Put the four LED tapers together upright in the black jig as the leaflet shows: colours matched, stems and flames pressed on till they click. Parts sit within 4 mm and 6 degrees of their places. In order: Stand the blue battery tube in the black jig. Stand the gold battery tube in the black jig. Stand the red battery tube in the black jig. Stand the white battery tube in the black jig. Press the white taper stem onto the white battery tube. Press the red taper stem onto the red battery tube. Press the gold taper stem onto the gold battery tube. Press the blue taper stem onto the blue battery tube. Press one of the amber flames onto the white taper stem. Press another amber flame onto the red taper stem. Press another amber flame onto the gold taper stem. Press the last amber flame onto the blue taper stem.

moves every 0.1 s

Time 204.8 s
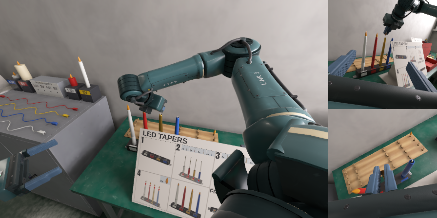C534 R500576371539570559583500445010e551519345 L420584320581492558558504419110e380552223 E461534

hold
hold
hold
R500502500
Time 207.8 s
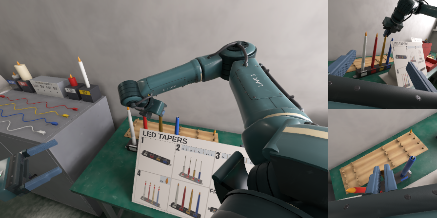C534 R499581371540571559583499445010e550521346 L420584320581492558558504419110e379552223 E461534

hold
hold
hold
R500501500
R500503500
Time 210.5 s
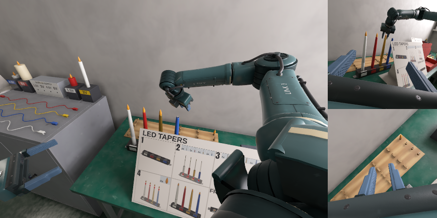C534 R532591391544581540565502424028e574528340 L420584320581492558558504419110e379551223 E461534

R539537512500515499500
R538538511501516498500
R537538511502517496500
R536538511502517495500e492519505
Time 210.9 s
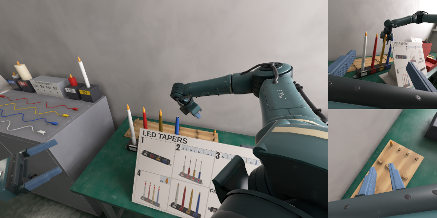C534 R546605395553579530549501413028e575534340 L420584320581492558558504419110e379551223 E461534

R535537512502517495500e488521506 Le500500500
R536537512502513494500
R536536512501509493500
R533534506501505494500
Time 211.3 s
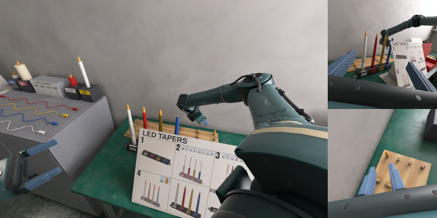C534 R564623401566573519527500404028e570542343 L420584320581492558558504419110e379551223 E461534

R528529501501502496500
R520521497
R512513497
R505506498500500500500
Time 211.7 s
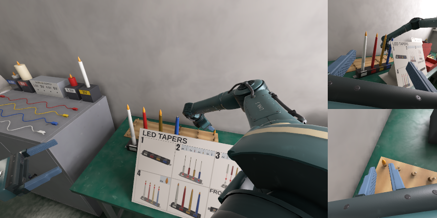C534 R573632400569570518526500403028e569547343 L420584320581492558558504419110e379551223 E461534

hold
hold
hold
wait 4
R502502501
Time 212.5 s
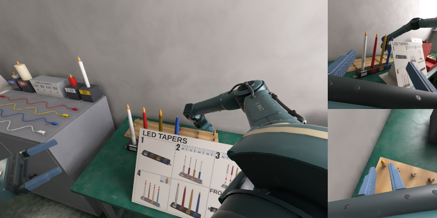C534 R573632400569570518526499403028e569547343 L420584320581492558558504419110e379551223 E461534

R505505502
R509510502
R513513503
R515515504
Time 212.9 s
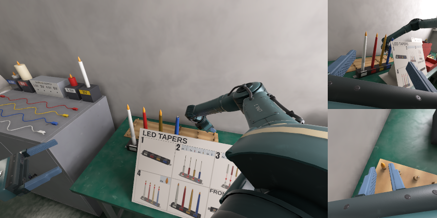C534 R576635401569570518525499403028e569549342 L420584320581492558558504419110e379551223 E461534

R514514504
R510511503
R506508501
R503504501
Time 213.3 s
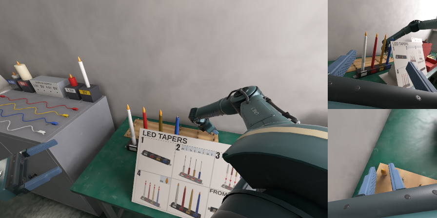C534 R581641402569570518526499403028e568552342 L420584320581492558558504419110e379551223 E461534

hold
hold
R500499500501500500472
hold
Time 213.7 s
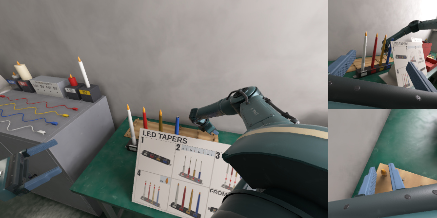C534 R581641402569570518526500403027e568552342 L420584320581492558558504419110e379551223 E461534

hold
hold
hold
hold
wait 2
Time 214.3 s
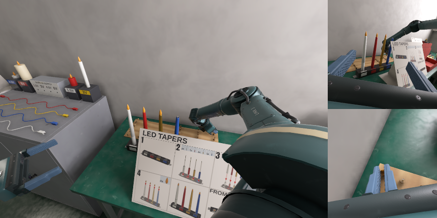C534 R581641402569570518526500403010e568552342 L420584320581492558558504419110e379551223 E461534

R500496500
R499490500
R497484499499500500500
R493480499499499500500
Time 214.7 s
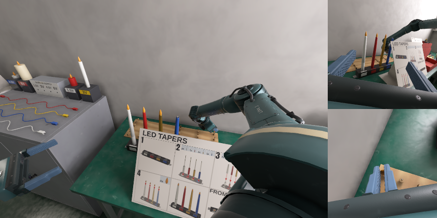C534 R581636402569570518526499403010e570550342 L420584320581492558558504419110e379551223 E461534

R485474499498497500500
R475469498497494500500
R467465497497491499500
R463463496496489498500
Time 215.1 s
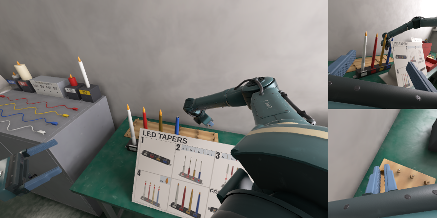C534 R569623401567571523536496407010e573543341 L420584320581492558558504419110e379551223 E461534

R462462495496487498500
R462462494496486499500
R463462493497486499500
R464462491498485499500
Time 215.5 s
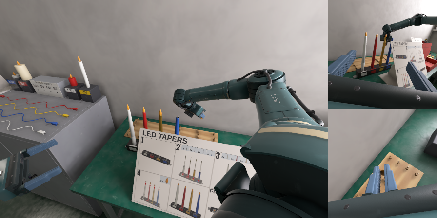C534 R553607399563571532554490416010e575538341 L420584320581492558558504419110e379551223 E461534

R465462488499483499500
R467462484500482500500e509487495
R469463480501482501500e510486494
R470465477502482502500
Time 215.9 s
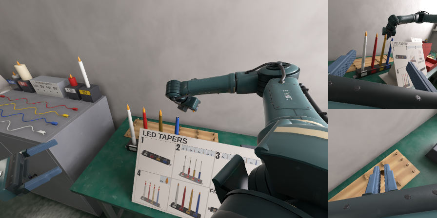C534 R539591392552571548574492433010e578532339 L420584320581492558558504419110e379551223 E461534

R469469473503483502500
R468471470503484503500
R468475466502487503500
R469479464502490503500
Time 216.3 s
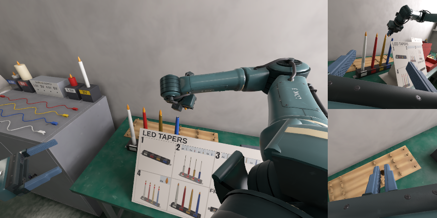C534 R526579378537571560587497450010e580530337 L420584320581492558558504419110e379551223 E461534

R473486465502494502500
R478492468e482490508
R485498476e484490507
R491500485
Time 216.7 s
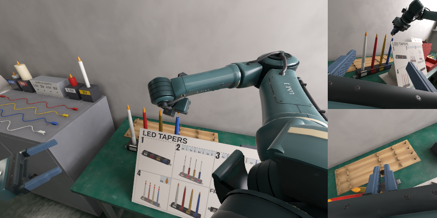C534 R518576367534570563589499454010e574526340 L420584320581492558558504419110e379551223 E461534

R497501493
hold
R500500500500500501500
hold
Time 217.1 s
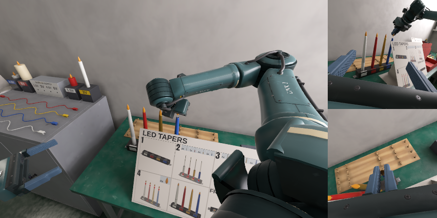C534 R517576365533570563589500453010e572526341 L420584320581492558558504419110e379551223 E461534

hold
R500502500
R500505500499499500500
R500507500
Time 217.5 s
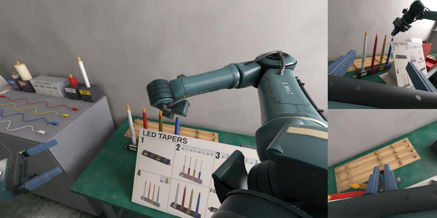C534 R517577365533571562589499454010e573526341 L420584320581492558558504419110e379551223 E461534

R500507500
R500506500
R499504500
R499502500
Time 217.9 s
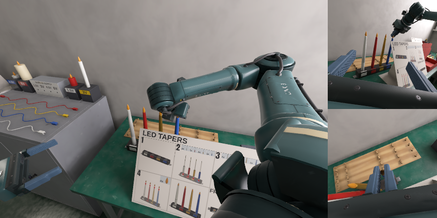C534 R517580365533571562589499454010e572527341 L420584320581492558558504419110e379551223 E461534

hold
hold
R501502500
R501505500
R501507501499500500500
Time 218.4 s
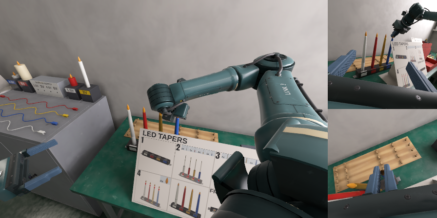C534 R517581365533571562589499454010e572528341 L420584320581492558558504419110e379551223 E461534

R500507501
R501510501498500501500
R501512501497500501500
R502513501
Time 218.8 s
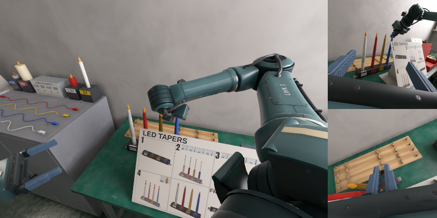C534 R517581366532571563589501454010e573528342 L420584320581492558558504419110e379552223 E461534

R502515501
hold
hold
R502511500
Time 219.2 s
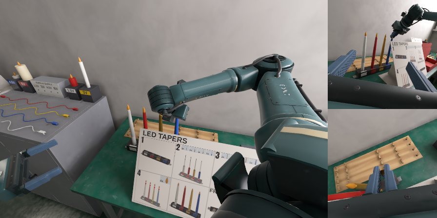C534 R517581366532571563589501454010e573528342 L420584320581492558558504419110e379552223 E461534

R501507500497500499500
R501502500498500499500
R501498500500500499500
R501495500
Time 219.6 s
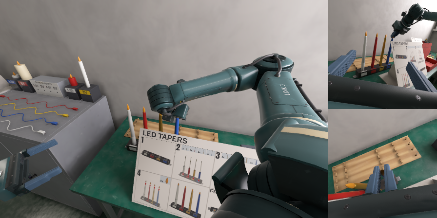C534 R517581365533571562589499454010e572528341 L420584320581492558558504419110e379551222 E461534

R500494500
hold
R500499500
hold
hold
